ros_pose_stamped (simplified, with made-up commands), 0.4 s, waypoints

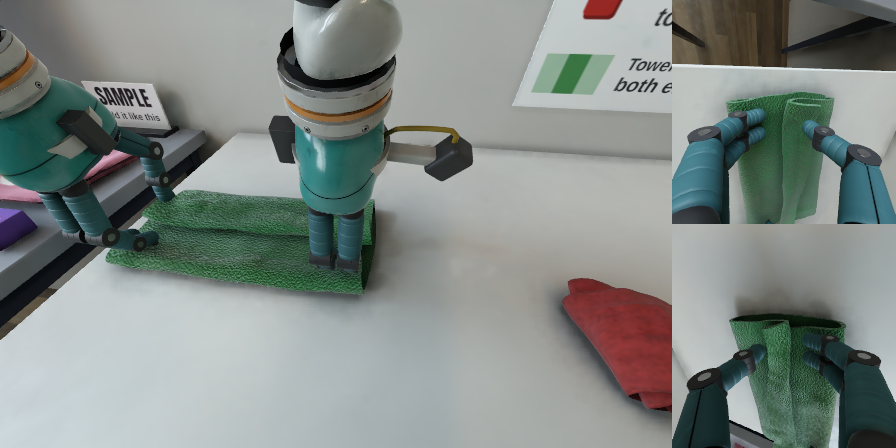R 408 -11 863, 35 -6 -94, -92 16 -35, 41, tips 0 -30 146, 12 28 146, -12 28 147. L 437 212 862, 34 -5 -94, 92 -17 35, 40, tips 0 29 145, 12 -28 147, -12 -28 147. Base. Head 0 40. Camera 193 0 1049, 77 0 -64, 0 -100 0
right_pose: {position: {x: 0.4084, y: -0.0105, z: 0.8626}, orientation: {x: -0.632, y: 0.754, z: -0.136, w: 0.116}}
right_gripper: {position: 0.0408}
right_thumb: {thumb_x: 0.0000, thumb_y: -0.0297, thumb_z: 0.1457}
right_index: {index_x: 0.0115, index_y: 0.0281, index_z: 0.1463}
right_middle: {middle_x: -0.0115, middle_y: 0.0284, middle_z: 0.1466}
left_pose: {position: {x: 0.4372, y: 0.2119, z: 0.8616}, orientation: {x: 0.756, y: 0.631, z: 0.116, w: 0.133}}
left_gripper: {position: 0.0401}
left_thumb: {thumb_x: 0.0000, thumb_y: 0.0291, thumb_z: 0.1452}
left_index: {index_x: 0.0115, index_y: -0.0282, index_z: 0.1465}
left_middle: {middle_x: -0.0115, middle_y: -0.0280, middle_z: 0.1466}
base: {forward: 0.0000, left: 0.0000, turn_left: 0.000}
head: {pan: -0.001, tilt: 0.700}

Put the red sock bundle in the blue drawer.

right_pose: {position: {x: 0.4080, y: -0.0097, z: 0.8640}, orientation: {x: -0.633, y: 0.755, z: -0.133, w: 0.109}}
right_gripper: {position: 0.0429}
right_thumb: {thumb_x: 0.0000, thumb_y: -0.0332, thumb_z: 0.1458}
right_index: {index_x: 0.0115, index_y: 0.0319, index_z: 0.1462}
right_middle: {middle_x: -0.0115, middle_y: 0.0319, middle_z: 0.1465}
left_pose: {position: {x: 0.4384, y: 0.2117, z: 0.8626}, orientation: {x: 0.756, y: 0.631, z: 0.114, w: 0.129}}
left_gripper: {position: 0.0425}
left_thumb: {thumb_x: 0.0000, thumb_y: 0.0330, thumb_z: 0.1452}
left_index: {index_x: 0.0115, index_y: -0.0323, index_z: 0.1465}
left_middle: {middle_x: -0.0115, middle_y: -0.0320, middle_z: 0.1465}
base: {forward: -0.0001, left: 0.0002, turn_left: 0.000}
